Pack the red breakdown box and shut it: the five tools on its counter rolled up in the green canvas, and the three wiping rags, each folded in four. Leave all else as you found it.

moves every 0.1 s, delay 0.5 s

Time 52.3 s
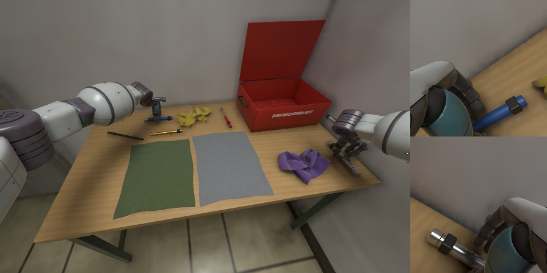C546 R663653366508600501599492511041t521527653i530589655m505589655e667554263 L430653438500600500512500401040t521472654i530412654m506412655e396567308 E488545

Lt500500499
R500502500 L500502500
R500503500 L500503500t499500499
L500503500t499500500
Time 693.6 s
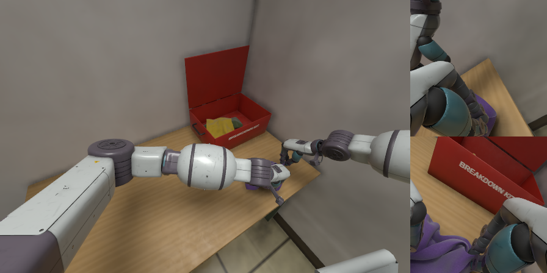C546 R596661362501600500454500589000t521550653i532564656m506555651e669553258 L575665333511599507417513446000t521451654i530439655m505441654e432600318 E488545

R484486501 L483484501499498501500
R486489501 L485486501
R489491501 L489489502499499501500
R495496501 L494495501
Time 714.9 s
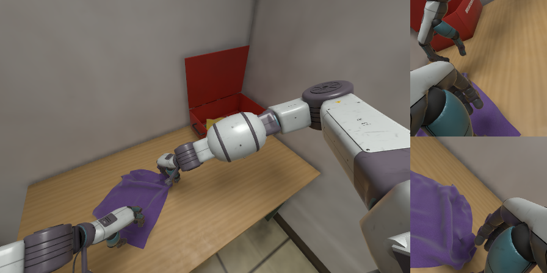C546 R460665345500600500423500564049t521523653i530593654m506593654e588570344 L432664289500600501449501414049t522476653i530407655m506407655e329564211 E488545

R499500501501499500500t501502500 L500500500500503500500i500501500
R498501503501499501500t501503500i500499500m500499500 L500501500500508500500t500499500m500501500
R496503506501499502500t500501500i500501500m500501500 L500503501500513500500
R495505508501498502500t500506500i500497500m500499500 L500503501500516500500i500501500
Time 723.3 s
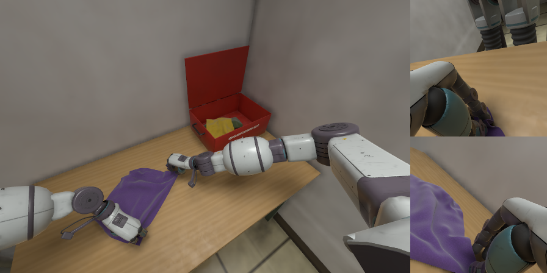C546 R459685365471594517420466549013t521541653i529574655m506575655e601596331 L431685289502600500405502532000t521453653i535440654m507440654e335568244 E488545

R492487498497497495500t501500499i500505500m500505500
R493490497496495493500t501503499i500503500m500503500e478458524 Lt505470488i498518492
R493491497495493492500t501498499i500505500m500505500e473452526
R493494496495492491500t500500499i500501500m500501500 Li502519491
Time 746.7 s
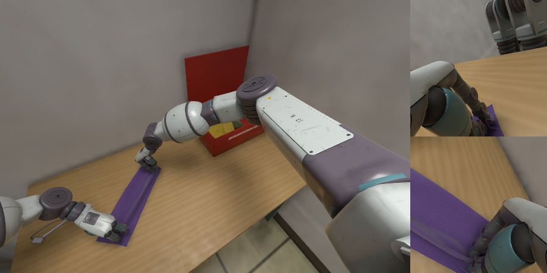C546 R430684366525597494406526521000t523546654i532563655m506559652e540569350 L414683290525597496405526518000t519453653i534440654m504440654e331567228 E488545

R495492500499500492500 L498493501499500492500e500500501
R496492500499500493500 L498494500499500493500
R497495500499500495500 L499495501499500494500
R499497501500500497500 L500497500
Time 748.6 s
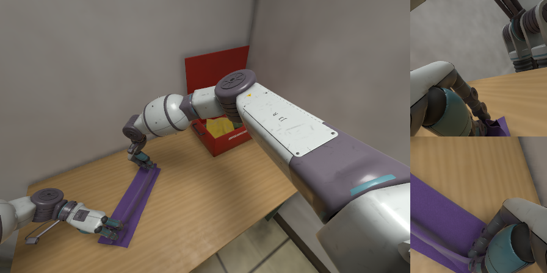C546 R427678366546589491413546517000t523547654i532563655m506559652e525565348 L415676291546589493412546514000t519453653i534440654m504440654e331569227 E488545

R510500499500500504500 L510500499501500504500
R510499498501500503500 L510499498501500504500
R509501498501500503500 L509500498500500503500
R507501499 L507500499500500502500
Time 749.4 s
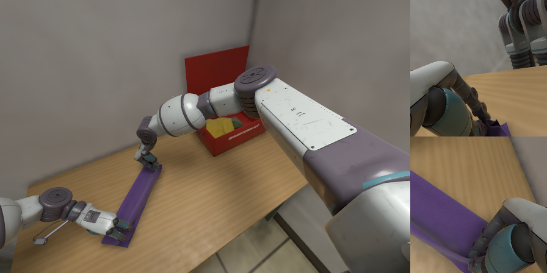C546 R435678365536593493409537518000t523546654i532563655m506559652e539562351 L422677289536593495408536515000t519453653i534440654m504440654e331568227 E488545

R500500500500500501500
hold
hold
R500501500 L500502500
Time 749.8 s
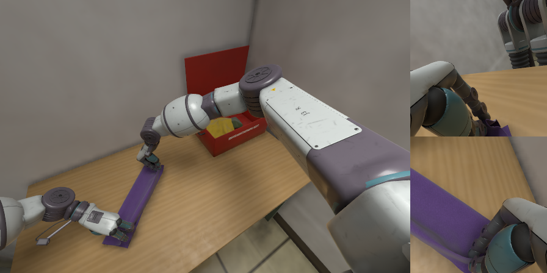C546 R437678365534594494408535518000t523546654i532563655m506559652e541562351 L424677289534594495407535515000t519453653i534440654m504440654e331568228 E488545

R500503500 L500504500
R500506500 L500506499
R500508500 L500507500
R500508500 L499508500e500499505
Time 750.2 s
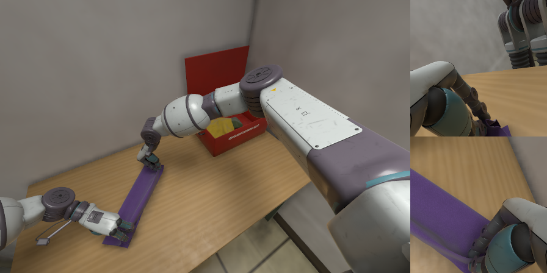C546 R437678365534594494408534518000t523546654i532563655m506559652e542563351 L424677289534594495407535515000t519453653i534440654m504440654e331568228 E488545

R499508500 L499507501e500499505
R498507501 L498506501501500501500
R496505501 L496505500
R494503501500501501500 L494504500500500502500
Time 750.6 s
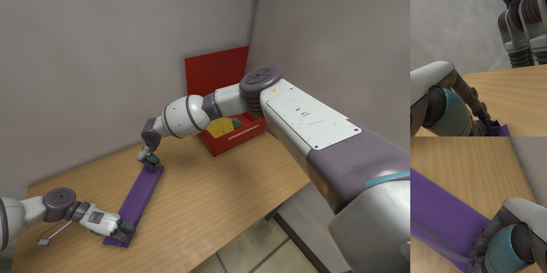C546 R437679365534594494408534518000t523546654i532563655m506559652e542563351 L424678289534594495407535515000t519453653i534440654m504440654e331568229 E488545

R493503501500501502500 L492503500
R493503502501500502500 L492503500500500502500
R493502502501500502500 L493502501500500502500
R492502501501500502500 L493502501500500502500
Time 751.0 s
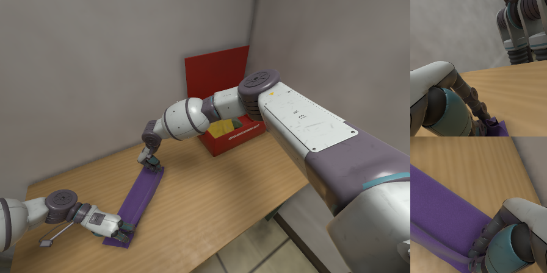C546 R436682364534594493408534518000t523546654i532563655m506559652e541565350 L424681289534594495407535515000t519453653i534440654m504440654e332569230 E488545

R493502501500500503500 L492502501501500502500
R493503501500500503500e497502499 L492502501501500503500
R493502502501500503500 L493502501500500503500
R492501501501500503500 L494501501500500503500
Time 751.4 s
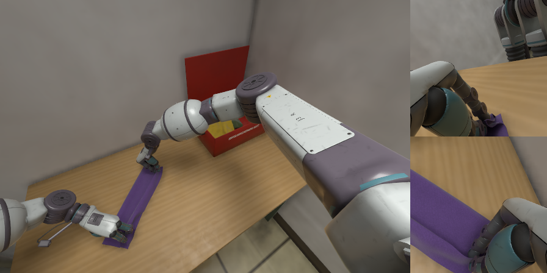C546 R434684365532595493407533518000t523546654i532563655m506559652e539567350 L421682289532595495407533515000t519453653i534440654m504440654e332569230 E488545

R494502500501500503500 L493502501500500503500
R495501500501500503500 L494501502501500503500
R496500501 L496500502
R497501501500500501500 L498500500500500502500
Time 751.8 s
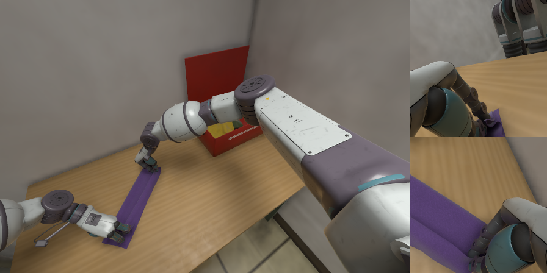C546 R431685366529596494406530519000t523546654i532563655m506559652e539569350 L418683289529596496406529515000t519453653i534440654m504440654e331568229 E488545

hold
R500499501500500501500
R500499500
hold
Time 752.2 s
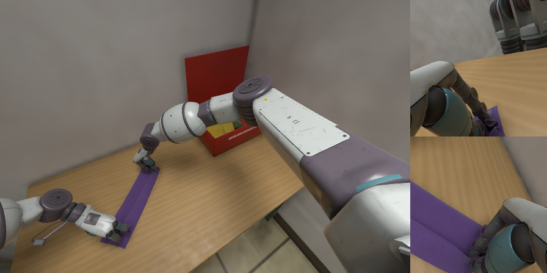C546 R428685366525597495405526519000t523546654i532563655m506559652e538569349 L415684290525597496405526515000t519453653i534440654m504440654e331567228 E488545

hold
hold
R500501500500500502500 L500501500501500501500
R501501500501500504500 L501501500501500504500
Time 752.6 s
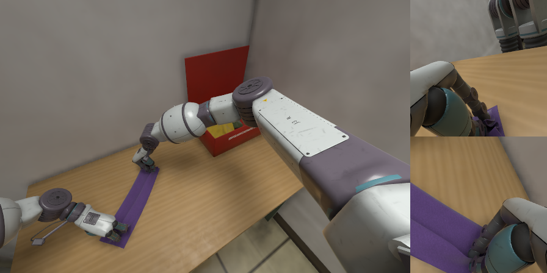C546 R427685366524597495405525519000t523546654i532563655m506559652e538570349 L414684290524597496404524515000t519453653i534440654m504440654e331567228 E488545

R503501499501500507500 L502501500501500507500
R503501499502500509500 L502501500501500509500
R504503500502500510500 L502501499501500509500
R502503499502500510500 L502501500501500509500
R503503500501500510500 L502502500501500509500
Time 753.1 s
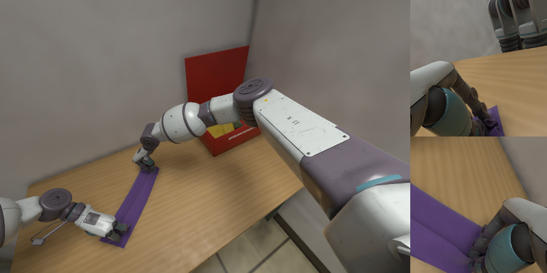C546 R427685366523597495405523519000t523546654i532563655m506559652e538570349 L414684290523597497404523515000t519453653i534440654m504440654e331567228 E488545

R502502500501500510500 L501502500502500509500e500493508
R503503501501500509500e516508499 L501502500502500508500
R502503500501500507500 L500502500501500506500
hold
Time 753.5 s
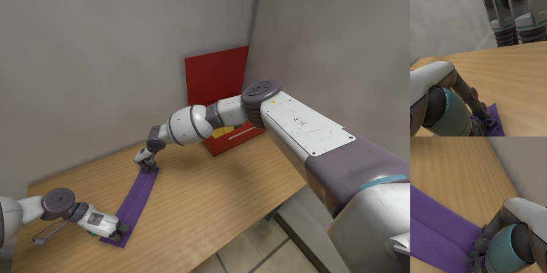C546 R427686366512599498403512519000t523546654i532563655m506559652e545572350 L414685290513599498402513516000t519453653i534440654m504440654e331565229 E488545

L499502501
hold
hold
hold
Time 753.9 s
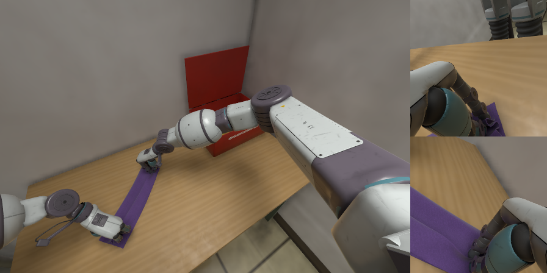C546 R428686366499600500402499520000t522546654i532563655m506559652e553576349 L415685290501600501401501516000t519453653i534440654m504440654e331562232 E488545

hold
hold
hold
hold
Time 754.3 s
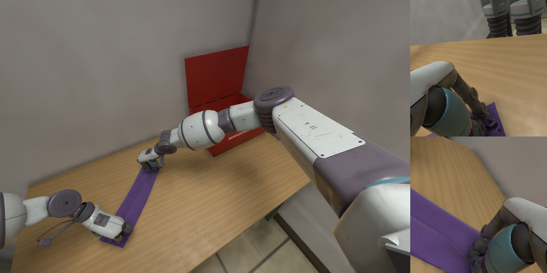C546 R428686366496600500402496520000t522546654i532563655m506559652e554576349 L415685290498600501401498516000t519453653i534440654m504440653e331562233 E488545

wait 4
Rt502526490i497484493m501498499 L499503500t505475490i495512494m502506497
R499504501t500512496i498497498m500505501 L498503500t503489496i496502498m501497499
R498504501t499505499i498503500m500507502 Lt502496500i498496501m501494501
R497504501t499499499i499507499m500510502 L497503501t503501500i500492500m501491501
R497503501t499500500i499503499m500506502 L497502501t503500500i500494500m501493502
R497503501t500496500i499505499m500508501 L496502501t503504500i499491500m501490502
R497503502t500497500i500503500m500503500 L497502501t502502500i499494500m500492502
R497503502t500494500i500505500m500504500 L497502501t501506500i499492500m500489501
R497503501t500496500i500501500m500501500 L497502501t500503500
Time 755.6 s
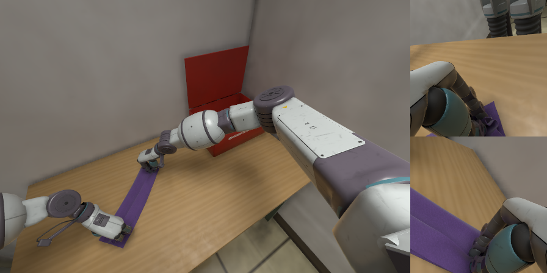C546 R428686366496600500402496520000t522548653i531566655m506563653e554577349 L414685290498600501401498516000t519452653i530436654m505437653e331562232 E488545

R497503501t500493500i500504500m500504500 L497502501500500499500t499505500i500491500m500489501
R497503501i500502500m500502500 L497502501i500493501m499491502
R497503501t500492500i500505500m500505500 L497502500t500506500i501491501m499488502
R497503501i500503501m500502500 L497502500
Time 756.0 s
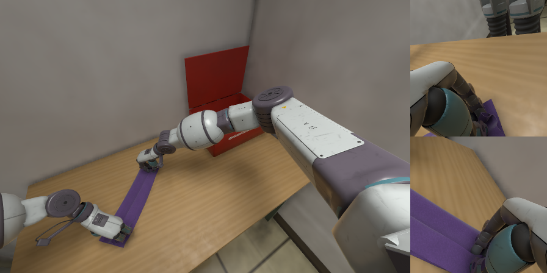C546 R427686367496600500402496520007t521545653i529571654m506572655e553577349 L413685290498600501401498516005t522455653i529428654m507430654e331562232 E488545

R498503501t500491501i500505501m500505500 L497502500t500508500i501491500m500488501
R498503501t500493501i500503500m500503500 L497502500499500500500t500505500i500494500m500492501
R498503501t500490501i500505500m500506500 L498502500t500506500i500492500m500490501
R498503501t500493501i500502500m500502500 L498502500t500505500i500494500m500492501
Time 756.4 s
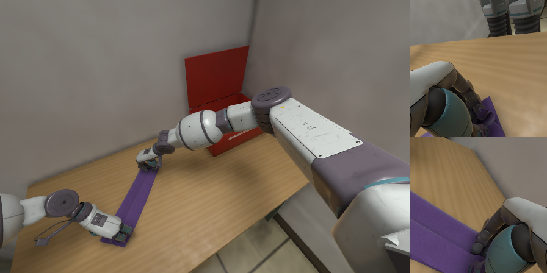C546 R426686367496600500402496520016t522539653i530575654m506576655e552577349 L413685291499600501401499516018t521459653i529421654m506421653e331562231 E488545

R498504501t500490501i500504500m500504500 L498502500t500505500i500494500m500492501
Rt500492501m500502500 L497502500t500505500i500495500m500492501
R499504501t500489500i500505500m500505500 Li500497501m500494502
R499504501t501492501i500502500m500502500 L497502500t500504500i500497501m500494502
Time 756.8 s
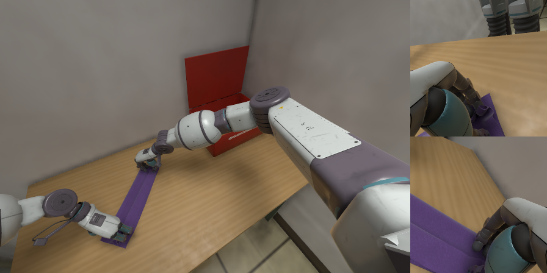C546 R424686367496600500402496519026t521534653i530580655m506580655e551577349 L411685291499600501401499516034t521467653i530412654m506412654e331562230 E488545

R498504501t501490500i500504500m500505500 Li500499501
R498504501t501489500i500505500m500505500 L497503500t500503500i499500500
R498504501 L497503500t500497500i500502500m500499500
R498504501 L497503501t501490499i500507499m500503499
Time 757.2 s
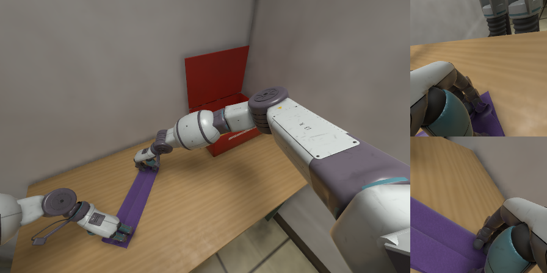C546 R423686367496600500402496520035t521529653i530584655m506585655e550577349 L411685291499600501401499516046t521472653i530405654m506406654e331562230 E488545

Rt500495501 L497503501t501484498i500511499m500507499
R499504501500500500500t500497501 Lt501484497i500512498m500507499
Rt500503501i500497500m500498500 L498502500t501491498i500508499m500505500
Rt501510500i500494499m500497499 Lt499514502i500497501m500500501
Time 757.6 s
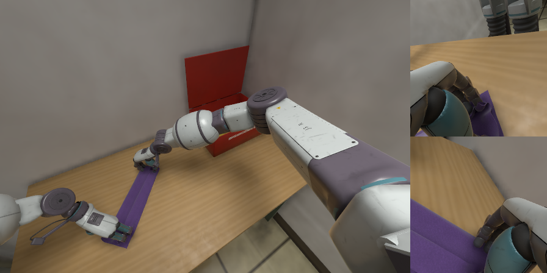C546 R422686367496600500402496520047t521522653i530589655m506590655e549577349 L410685291499600501401499516051t521475653i530403655m506404655e331562230 E488545

Rt501516498i500491498m500495498 Lt499519503i500492502m500496502
Rt501515498i500492498m500496499 Li500492501m500495502
Rt500508499i500496500m500497500 Li500493501m500495502
Rt500501501i500500501 Lt500502500i500495500
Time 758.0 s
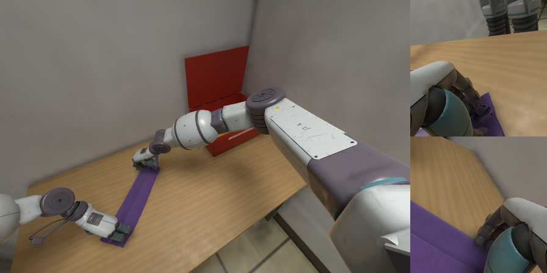C546 R422686367497600500402497519053t521518653i530592655m506592655e548577349 L409685291499600501401499516029t522461651i530412654m506410653e330562230 E488545

Rt500498501m500498501 Li500496500m500496501
Lm500495501
Ri500499500m500498500 Li500499500
hold
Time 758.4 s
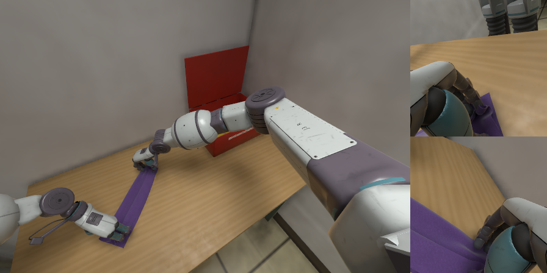C546 R422686367497600500402497519035t522530652i530583653m506587653e548577349 L409685291499600501401499516044t521475653i530409655m506410654e330562229 E488545

R500503501500500500500t499498501m500499500 L500502500i500501500m500498501
R500499500500500498500 L500499500t500499500m500500501
R500495500500500497500i500501500 L500494500500500499500t500494500i500504500m500502500
R500489499i500500501m500499500 L500488501t501489499i500507499m500503499
R499484496500500499500 L500484502i500507499m500504499
R500483492t500499500i500502500m500502500e501487503 L502483505t500497499i500503499m500501499
R500485490499500499500t500501500 L504485508t499505500i500499500m500499500
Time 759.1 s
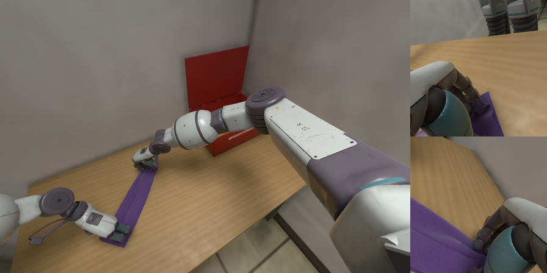C546 R422686368497600500402497519032t522531652i530582654m506584654e548577349 L409685291499600501401499516048t521476653i530405655m506408654e330562229 E488545

R501488488t500497500i500507500m500506500 L505488512t499511501i500494501m500495501
R500491487t501500500i500503500m500502500 L505490514t499507501i500497501m500498501
R500493485t500497500i500505500m500504500 L505493516t500507501i500496501m500496501
R499495483t500499500i500501500m500501500 L506495516t500502500i500499500m500499500e503498517
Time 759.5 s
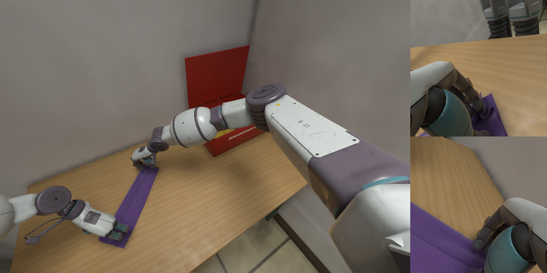C546 R422682367500600500402499519033t521529653i530582655m506583654e548574349 L409681291500600501401500516034t522467652i530412654m506411654e330561226 E488545

R500498482t500496500i500504500m500505500 L506497516t500503500i500498500m500498500
R500499483t500495500i500505500m500505500 L506498517
R500500486500500500500 L505500514
R500500489 L504500511
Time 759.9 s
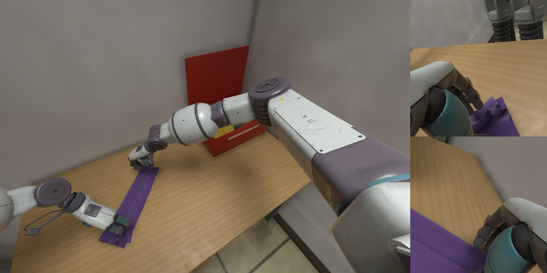C546 R422676362500600500402500520039t521528653i530588655m506588654e550570350 L410675296500600501401500516045t521474653i530409655m506408654e330560228 E488545

L502500506
hold
R500501499
hold
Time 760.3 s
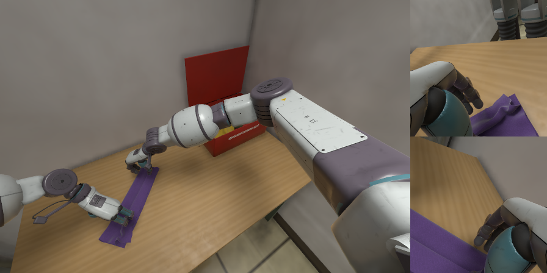C546 R422675356500600500402500519047t521525653i530592655m506592654e551571350 L413674302500600501401500516050t521477653i530407655m506406655e331559235 E488545

hold
hold
R501503500500500501500t500501500i500498500m500499500 L501503500t500499500
R503506500t500503500 L502507499t501494500i500503500m500502500
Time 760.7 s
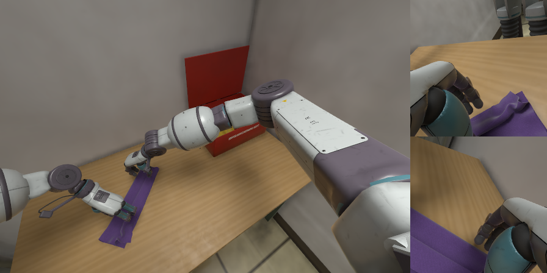C546 R422675353500600500402500519051t521522653i530594655m506594654e552572350 L414673305500600501401500516051t521478653i530406655m506406655e332560238 E488545

R505511500500500502500t500502500i500499500m500500501 L503511499t500498500i500502500
R506513500500500502500t500507499i500497499m500498499e507509498 L503512499t500496500i500505500m500505500
R505515499500500502500t500501500i500499500m500499500e506511498 L503513500500500501500i500502500m500501500
R503514499501500502500t500502500i500496500m500495500e504511498 L502514500t501490499i500507499m500503499
R502512499t501507499i500495500m500497500e503510497 L501513500t500501500i500502500m500502500
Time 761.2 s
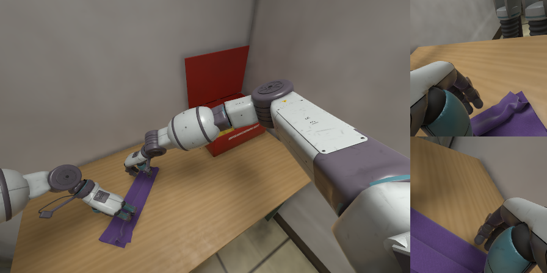C546 R422675353500600500402500519051t521522653i530594655m506594654e552572350 L414674305500600501401500516051t521478653i530406655m506406655e332560238 E488545

R501509501t500499500i500500501m500499500 L500510500t500499500i500501500m500501500
R500507501t500499500i500499500m500499500 L500507500t500492498i500506499m500504499
R500508499i500501500 L500507499t500501500i500499500m500501500
R500507499i500499500 L500506500t500503501
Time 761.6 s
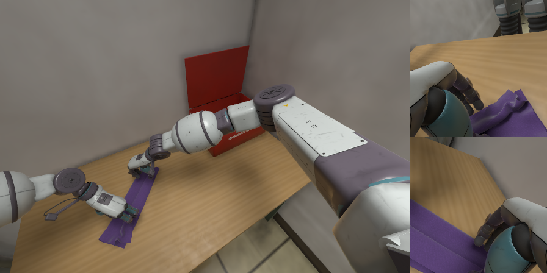C546 R424680353498600500402498519044t521527653i530591654m506592654e554576349 L415678305500600501401500516042t521473653i530411655m506410655e333562240 E488545

R500505500 L500506500
R500505500 L500505500
R500505500 L500504500
L500502500
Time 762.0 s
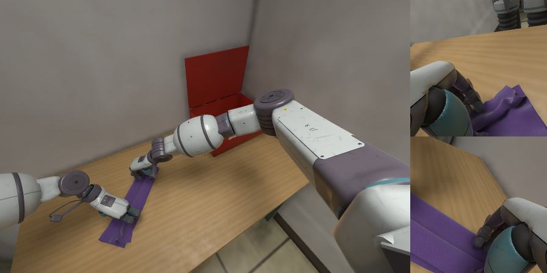C546 R424684353496600501402496519041t522528653i530589655m506590654e555579348 L415683305499600501401499516034t522469653i530415654m506412654e334564242 E488545

Rt500500501
hold
hold
hold
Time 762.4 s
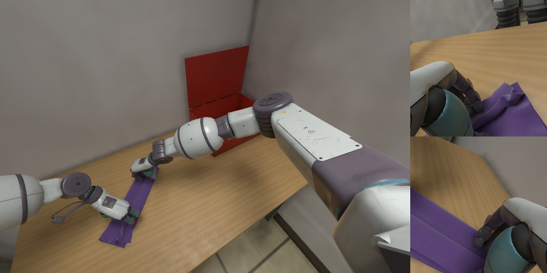C546 R424686353496600501402496519040t521528653i530588655m506589654e554581348 L415685305499600501401499516038t521471653i530413654m506413654e334565243 E488545

Li500499501
Rt500499500
Rt500497500i500502500m500502500 Lt500502500i500496501m500497501
Rt500496500
Rt500496500i500502500 Lm500497501
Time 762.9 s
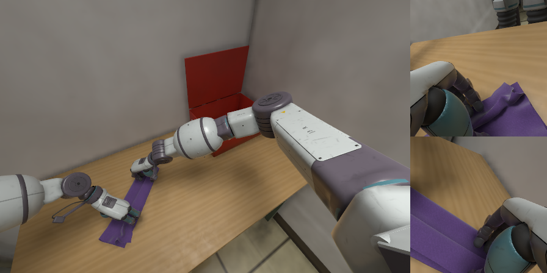C546 R424686353497600501402497519040t521528653i530588655m506589654e554581348 L415685305500600501401500516038t521472654i530414655m506413654e334565243 E488545

Rt500496500 Li501495501
Rt501494501i500503500m500502500 Lt500502500i501493500m500496500
R499503501t501493501 L499502500i501492500m500495500
R498503501t501492501i500503500m500503500 L498502500
R498503501t501491500i500503500m500503500 L497502500t500503500i500492500m500494500e500497502
R498503501t501492500i500502500 L497502500t500503500
R498503501500500500500t501490500i500503500m500503500 L497502501t500505500i500492500m500494500
R498503501t501492500 L497502501i500495501
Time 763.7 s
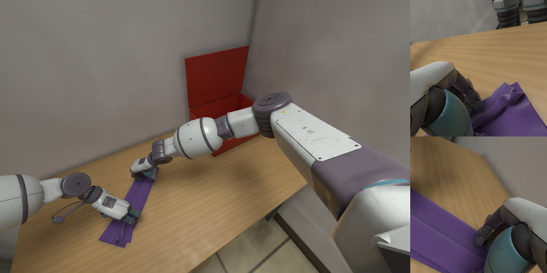C546 R424686353497600501402497519044t521527653i530591655m506591654e554581348 L415685305500600501401500516042t521474653i530411655m506410655e334565243 E488545

R498503501t501491500i500504500m500504500 L497502501t500507500i500493501m500495501
L497502500t500508500
R498503501t501492500i500508500m500505500 L497502500t500511500i500493500m500495500
R497502502500500500500 L496502500t500509500
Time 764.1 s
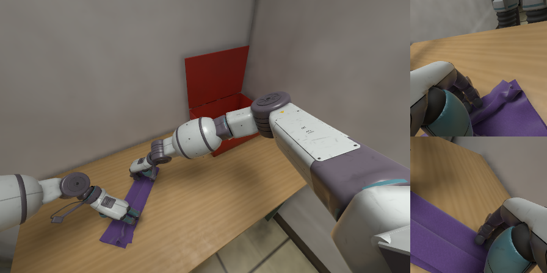C546 R423686353497600501402497519053t521521653i530595655m506595655e553581348 L414685305500600501401500516051t521476653i530405654m506404654e334564243 E488545

Ri500503500m500502500 L496502501
R498501501t500499501i500499500 Lt500498500
Rt499505501m500499500 Lt501490500i500505500m500503500
Rt500512500i500495500m500497500 Lt501481498i500512499m500507499
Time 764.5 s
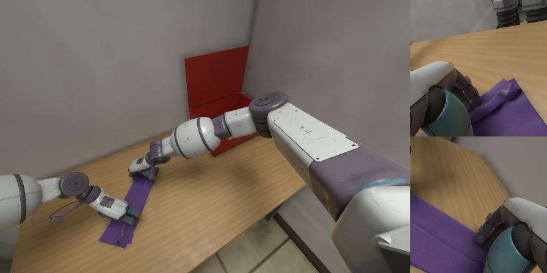C546 R422686353497600501402497519064t521513653i530597655m506598654e551581348 L413685306500600501401500516059t521480653i530400655m506400655e334564243 E488545

R500502500t500520498i500491499m500495499 Lt502474496i499518498m500510499
R500502500t501524497i500487499m500493499 Lt501481497m500509499
Rt500515498m500493499 Lt500493499i500507500m500506500
Rt500505500m500493500 Lt499502501m500505500
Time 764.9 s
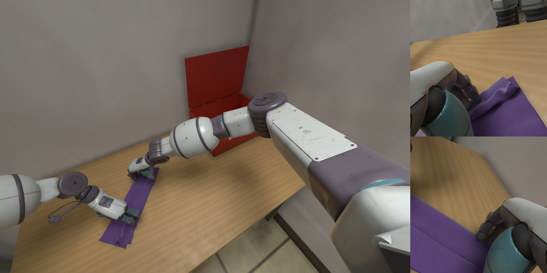C546 R421686354498600501402498519072t522509653i530602655m506601654e550580348 L412685306500600501401500516071t521487653i530395655m506396654e334564242 E488545

Rm500494500 Lt499505502m500503501
Rt499498501 Lt499504502
Rt499498501m500497500 Lt500503501m500502500
Rt500498501 Lm500502500
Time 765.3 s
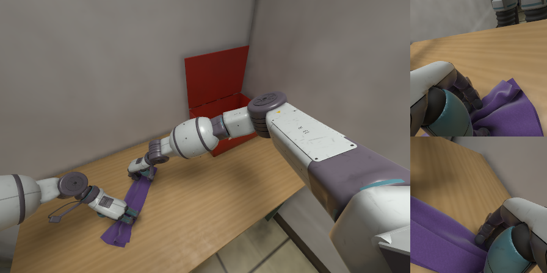C546 R421687353498600501402498519046t522527652i530593654m506596654e550581348 L412685306500600501401500516033t523462650i529411653m506406653e333564242 E488545

Rt500498501m500499501 Lt500502500i500499500
Rm500499501
Rt500498500 Lt500502501i500499501
Rm500499500
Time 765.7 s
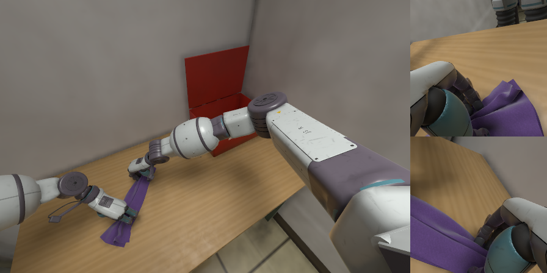C546 R421687354497600501402497519035t522532652i530588654m506588654e550581348 L412685306500600501401499516034t522466652i530413654m506411654e334564242 E488545

Rm500499500
hold
Ri500499501
R500500500t500498501 L500501500
R500498500 L500499500
R500496500 L500496500
R500493500i500499500m500499500 L500493500
R500490500t500501500 L500490500m500501501
R500488500t500499500i500501500m500502500 L500489500t500503500m500500501
R500487500t500497500i500503500m500504500 L500487500t500505500i500498500m500498500
R500486500t500494500i500506500m500507500 L500485500t500508500i500495500m500494500
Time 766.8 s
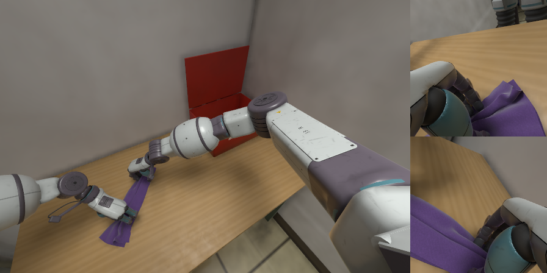C546 R421686353498600501402497519036t522530653i530587655m506586655e550581348 L412685306500600501401500516036t522469653i530412655m506412654e334564242 E488545

R500485500t500498500i500502500m500502500e500486504 L500483500t500503500i500499500m500498500
R500484500t500497500i500503500m500503500e500485504 L500482499t500504500i500497500m500497500
R500485500 L501484500t500502500i500499500
R500488500t500495500i500505500m500505500 L500487500t500505500i500495500m500495500
